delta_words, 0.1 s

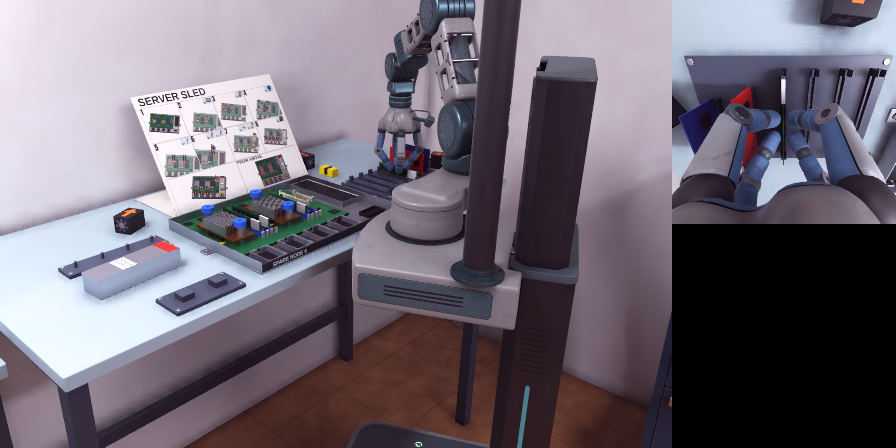R 166 538 1678, 0 100 0, -100 0 -2, 20, tips 0 -19 157, 19 0 157, 0 20 157, -20 0 157. Base. Camera 584, 0 39 92, 100 0 0

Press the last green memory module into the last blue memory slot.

R right 0 close 9t500504500i495500500m500495500r505500500 B500500500
